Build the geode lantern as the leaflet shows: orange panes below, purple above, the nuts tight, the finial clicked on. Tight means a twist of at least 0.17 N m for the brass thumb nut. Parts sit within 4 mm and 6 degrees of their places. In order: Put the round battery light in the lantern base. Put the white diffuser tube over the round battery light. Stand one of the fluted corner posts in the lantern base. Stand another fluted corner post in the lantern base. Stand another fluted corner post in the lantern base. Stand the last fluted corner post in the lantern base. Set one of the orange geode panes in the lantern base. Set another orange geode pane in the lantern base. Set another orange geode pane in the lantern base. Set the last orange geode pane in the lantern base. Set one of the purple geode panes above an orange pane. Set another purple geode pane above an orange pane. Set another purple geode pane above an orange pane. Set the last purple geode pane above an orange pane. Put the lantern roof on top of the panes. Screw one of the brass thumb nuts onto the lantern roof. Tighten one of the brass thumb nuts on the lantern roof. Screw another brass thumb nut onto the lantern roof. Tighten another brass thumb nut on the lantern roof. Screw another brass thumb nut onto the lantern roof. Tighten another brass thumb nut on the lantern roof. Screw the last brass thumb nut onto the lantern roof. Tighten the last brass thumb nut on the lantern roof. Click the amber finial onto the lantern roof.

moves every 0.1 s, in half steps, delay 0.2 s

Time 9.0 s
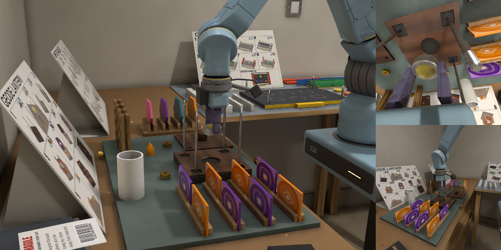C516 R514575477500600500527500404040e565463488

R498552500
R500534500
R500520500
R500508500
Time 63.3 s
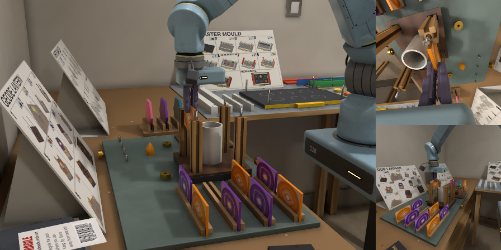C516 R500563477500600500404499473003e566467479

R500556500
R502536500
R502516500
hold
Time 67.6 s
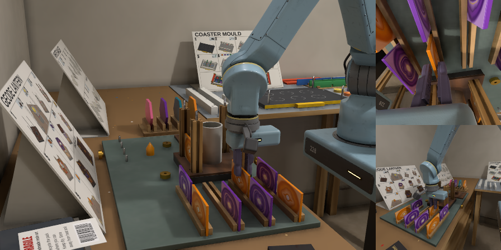C516 R526585448500600500404500473004e575471462

hold
hold
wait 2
R498476500
R498446500
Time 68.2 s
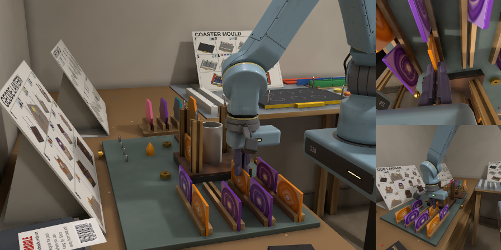C516 R526585448500600500404500473003e575471462

R500418500
R500400500
R500392500
R500392504
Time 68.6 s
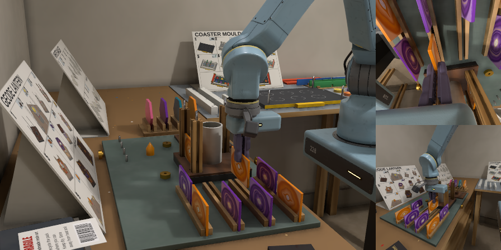C516 R526572448500600499404499473003e583463467

R500398524
R499408548
R497432580
R496454602
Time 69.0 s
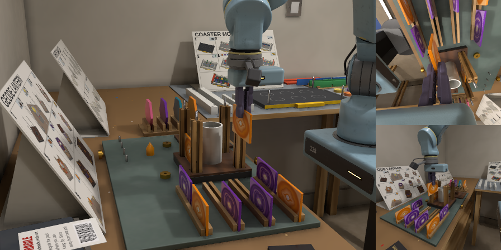C516 R526549452500600499404499473003e592454479

R498468608
R500476602
R499500580
R499526554
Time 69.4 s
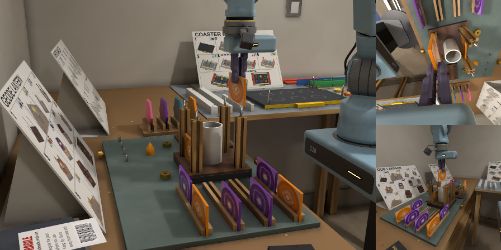C516 R525539474500600499404499473003e595448493

R498542526e484508486
R500546508
R500530500
R500510500
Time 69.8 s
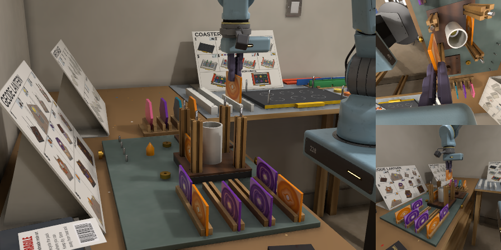C516 R525544484500600500404500473003e592450491

hold
hold
R500506500
R500512500
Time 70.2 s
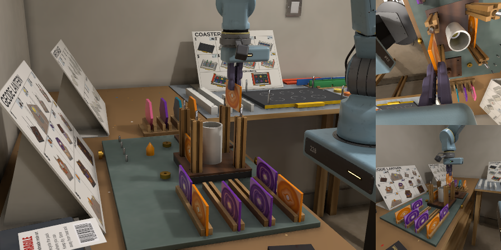C516 R525547484500600500404500473003e592450491

R500516500
R500514500
hold
hold
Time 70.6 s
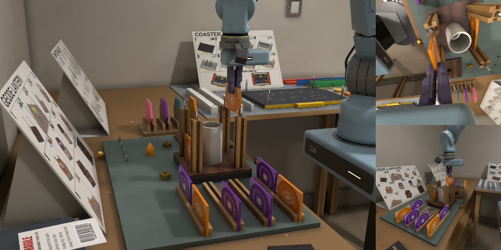C516 R525550484500600500404500473003e590451490

R500500500
hold
R500504500
R500528500
R500556500
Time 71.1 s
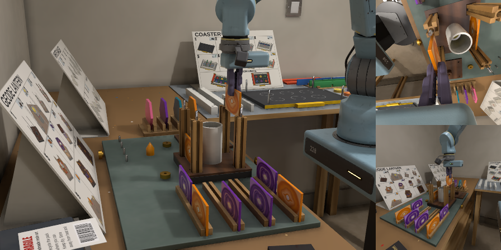C516 R525551484500600500404500473003e590451490

R500574500
R500580500
R500580500
R500576500
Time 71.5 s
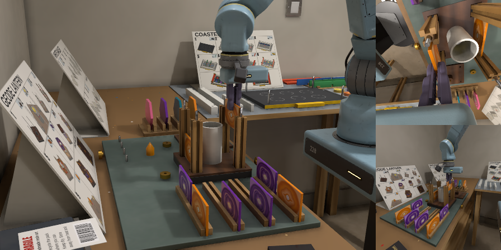C516 R525563484500600500404500473003e581456484

R502558500
R500536500
R502514500
hold
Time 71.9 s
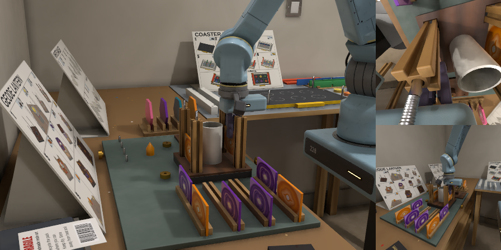C516 R525578484500600500404500473003e572462480

R500500500
hold
R500500500500500500514
R500500500500500500506
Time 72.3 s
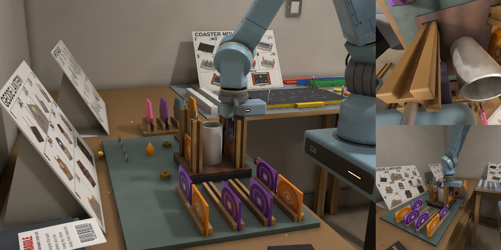C516 R525579484500600500404500473003e572462480

hold
hold
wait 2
R498474500
R496442500
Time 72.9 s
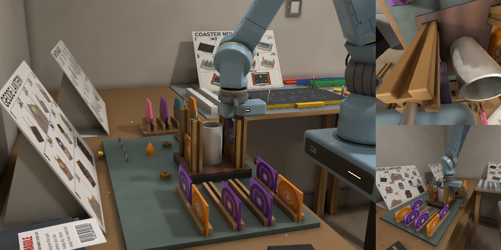C516 R525579484500600500404500473012e572462480

R498408498
R498392496
R494404482
R485426460
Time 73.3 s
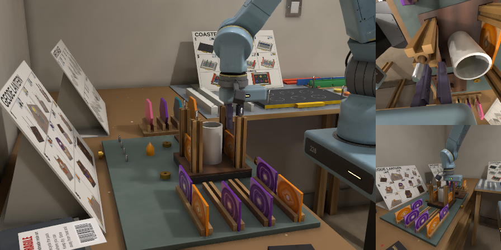C516 R524564483500600499404499473012e584454485

R473470426
R466508397
R460532381
R458536379
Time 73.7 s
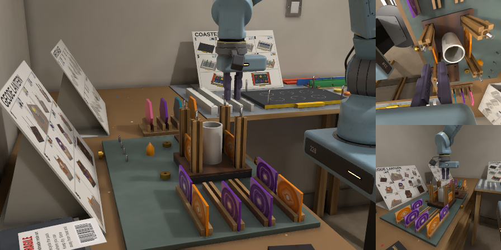C516 R521552472500600500404500473012e586456480

R458538377
R458538377
R460538377
R460538381
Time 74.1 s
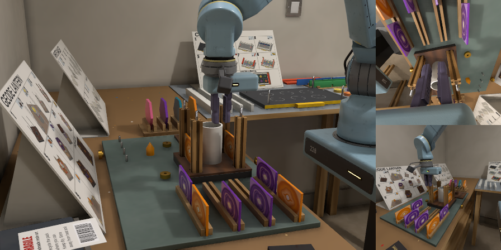C516 R512560445500600500404500473012e577469463

R464540391
R469542410
R479550444
R490552478
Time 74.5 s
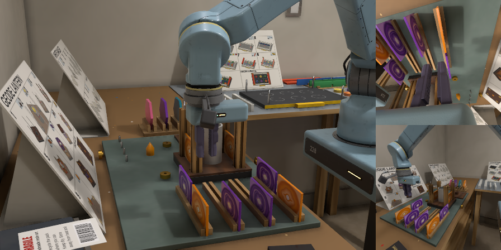C516 R504568420500600500404500473012e570485450

R496534496
hold
R500502500
hold
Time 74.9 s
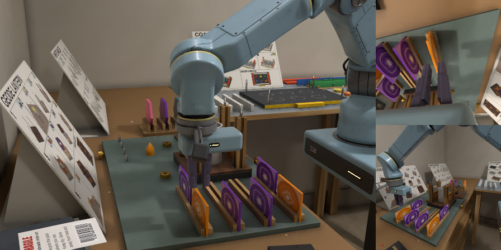C516 R502576415500600500404500473012e568490448

hold
hold
R504518506
R508536510
R508540506
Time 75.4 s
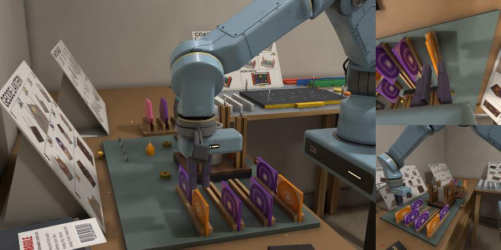C516 R503578416500600500404500473012e568490447

R506534502
R502520500
hold
hold
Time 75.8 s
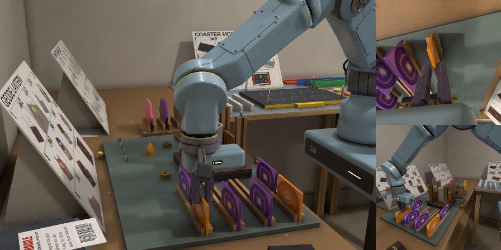C516 R504585416500600500404500473012e567493446

hold
R500500500500500500488
hold
hold
hold
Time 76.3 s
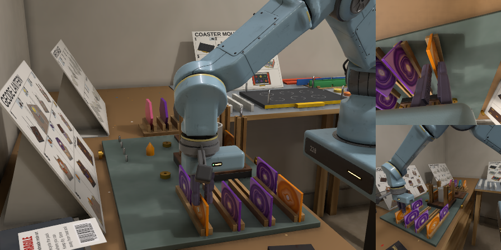C516 R504585416500600500404500473004e567493446

hold
hold
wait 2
R500470500
R500438500
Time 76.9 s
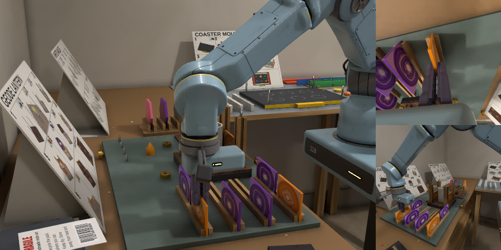C516 R504585416500600500404500473003e567493446

R500404500
R500388502500498500500
R502384518500490500500
R503398540500478500500
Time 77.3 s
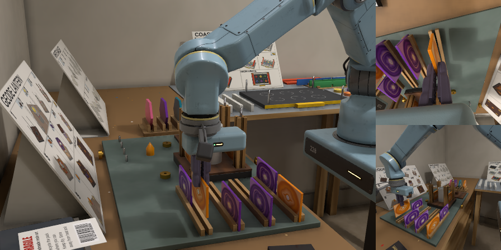C516 R504569416500600499404499473003e571484451

R505426568500462500500
R509454592500448500500
R510468602502442498500
R510470604502438498500
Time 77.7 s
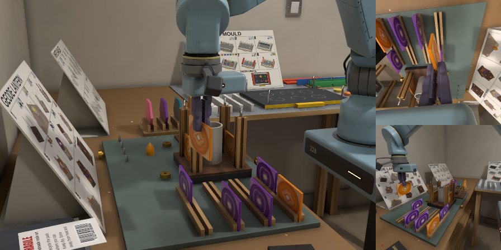C516 R505550428499600499412499452003e575470463

R512472602500438500500
R512472604500440500500
R510472604502440500500
R510474604502440500500
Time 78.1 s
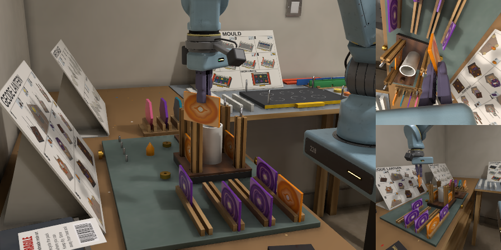C516 R507543451499600499443499418003e577459480

R510472604500440500500
R510472604500440500500
R510474602500440500500
R511480594502444500500
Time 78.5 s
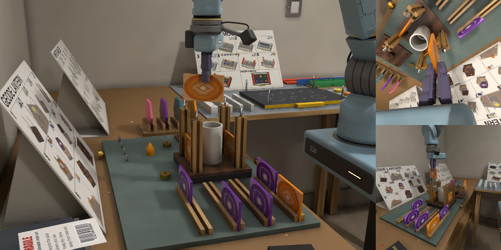C516 R509537474499600499486499401003e581452495

R509510576502456500500
R505542550500470500500
R502560524500484498500e478510494
R500558508
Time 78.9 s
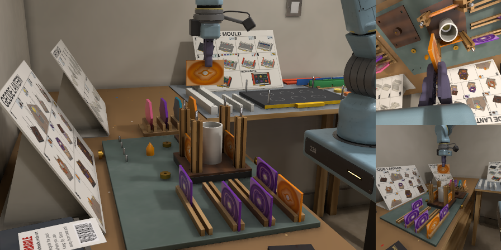C516 R511537493499600500523500403003e583450503

R500536500
hold
R500500500
hold
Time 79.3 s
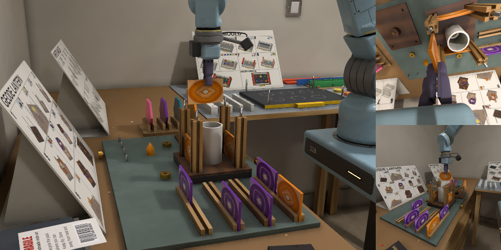C516 R511547495500600500527500404003e579452501

hold
hold
R500506500
R500514500
R500516500
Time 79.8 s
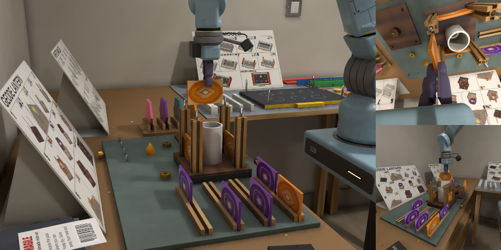C516 R511547495500600500527500404003e579452501

R500512500
R500508500
hold
hold
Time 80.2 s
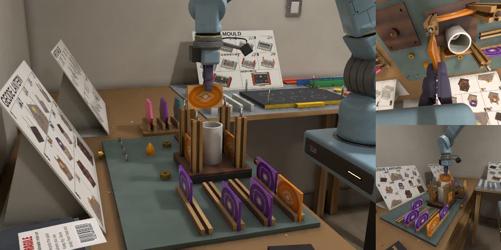C516 R511550495500600500527500404003e577453500

hold
R500528500
R500556500
R500574502
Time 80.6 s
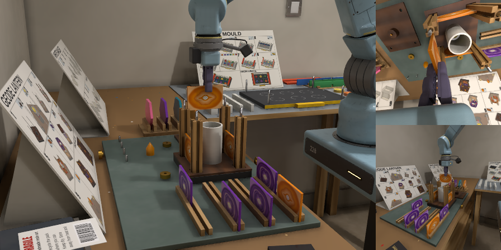C516 R511553494500600500527500404003e576454500

R500580502500500502500
R500582500
R500578498
R502558500
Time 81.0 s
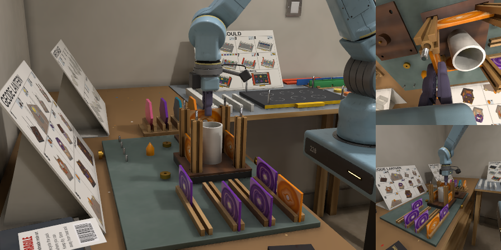C516 R510570495500600500527500404003e566460497

R502536500
R502516500
hold
hold
